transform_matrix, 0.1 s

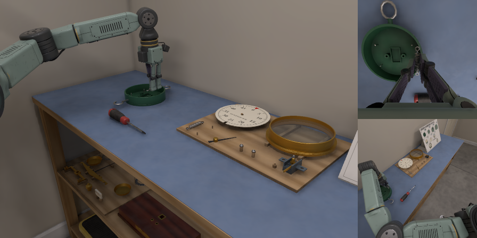R 816 151 76, 4 -1 -100, 5 -100 1, 12. Base. Camera 201 -767 444, 56 71 -42, 77 -63 -3
matrix: 0.998 0.054 0.041 0.816 0.055 -0.998 -0.010 0.151 0.041 0.012 -0.999 0.076; gripper: 0.012
base: 0.000 0.000 0.000

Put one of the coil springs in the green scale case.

matrix: 0.999 0.054 0.000 0.818 0.054 -0.999 0.004 0.165 0.000 -0.004 -1.000 0.054; gripper: 0.006
